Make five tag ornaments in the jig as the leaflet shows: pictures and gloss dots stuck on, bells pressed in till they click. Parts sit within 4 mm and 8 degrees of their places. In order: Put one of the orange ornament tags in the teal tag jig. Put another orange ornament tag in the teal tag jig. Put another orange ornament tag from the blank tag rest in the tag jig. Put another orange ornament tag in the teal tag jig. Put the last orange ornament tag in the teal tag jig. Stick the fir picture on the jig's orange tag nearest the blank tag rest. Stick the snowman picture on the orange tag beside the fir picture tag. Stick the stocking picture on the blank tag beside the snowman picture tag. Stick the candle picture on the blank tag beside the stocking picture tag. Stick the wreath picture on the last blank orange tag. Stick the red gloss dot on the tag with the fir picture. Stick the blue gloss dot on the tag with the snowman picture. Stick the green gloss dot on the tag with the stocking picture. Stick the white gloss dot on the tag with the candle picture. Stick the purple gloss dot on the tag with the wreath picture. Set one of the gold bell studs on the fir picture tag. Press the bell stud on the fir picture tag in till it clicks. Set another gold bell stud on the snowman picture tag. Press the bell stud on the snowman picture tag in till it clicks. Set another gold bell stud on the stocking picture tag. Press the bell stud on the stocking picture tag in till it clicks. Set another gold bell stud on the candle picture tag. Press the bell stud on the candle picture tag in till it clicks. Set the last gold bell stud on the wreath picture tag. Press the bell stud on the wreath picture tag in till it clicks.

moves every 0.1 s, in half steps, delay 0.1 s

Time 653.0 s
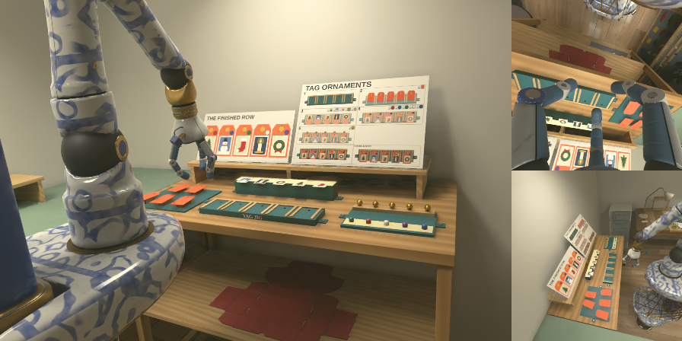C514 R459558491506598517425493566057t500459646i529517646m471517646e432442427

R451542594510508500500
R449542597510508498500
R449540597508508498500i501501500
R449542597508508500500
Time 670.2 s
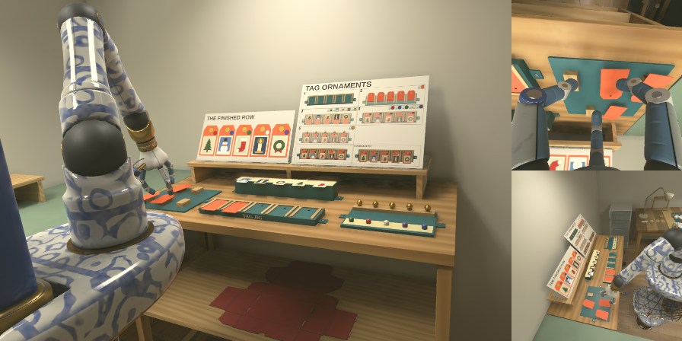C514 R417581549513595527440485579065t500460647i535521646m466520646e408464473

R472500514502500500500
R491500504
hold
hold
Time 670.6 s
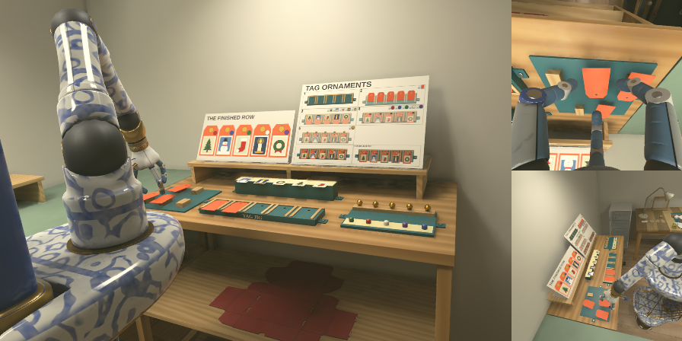C514 R413581551513595528440485579065t500460647i535521646m466520646e405466474

hold
R502520502
R502540502
R500542502
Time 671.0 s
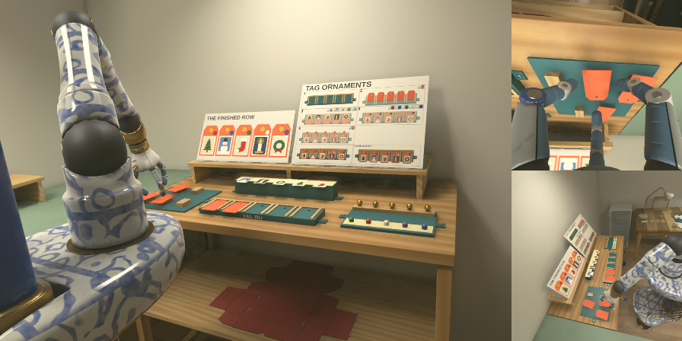C514 R414585551513595528440485579065t500460647i535521646m466520646e405468476

R500530500
R500516500
hold
hold
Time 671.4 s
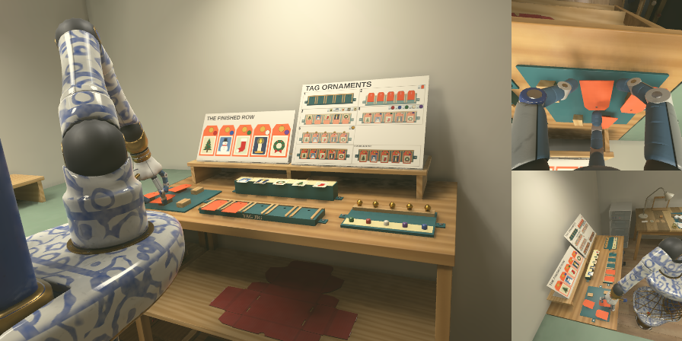C514 R414590551513595528440485579065t500460647i535521646m466520646e405470478

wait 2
Rt500503500i498499500m502499500
Rt500508500i493496500m507496500
Rt500512500i490494500m510494500
Rt500510500i490494500m509495500
Rt500503499i497498499m503498499
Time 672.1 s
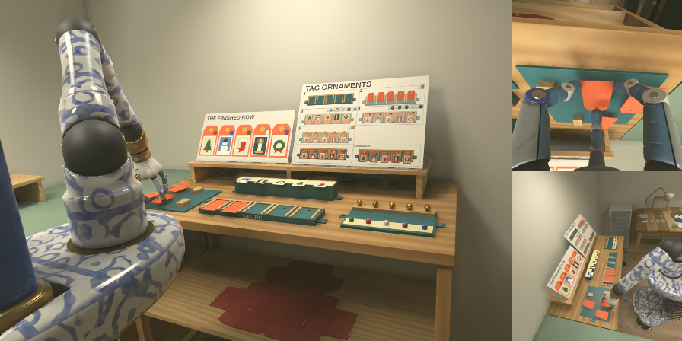C514 R414590551513595528440485579047t500469647i528516646m473516646e405470478

Rt500506498i493495498m507496498
Ri492495497m507496498
Rt500506498
hold
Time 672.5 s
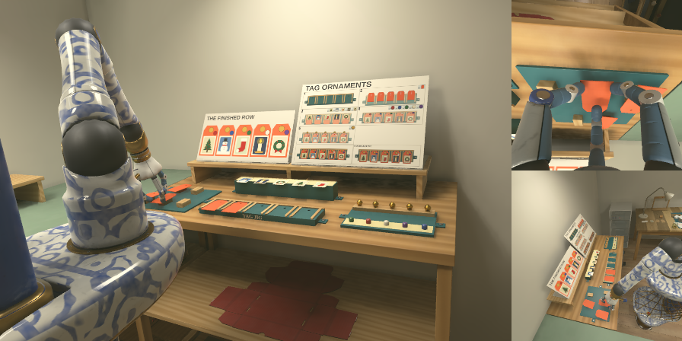C514 R414590551513595528440485579038t500472646i524517646m480512645e405470478

hold
hold
R502494500
R503478497
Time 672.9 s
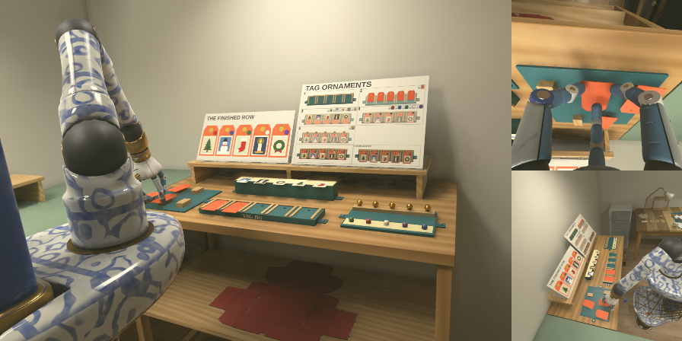C514 R414589551513595528440485579037t500472646i524518646m482511644e405470478

R512466489
R538474467
R568488447498500500500
R584496435496500501500
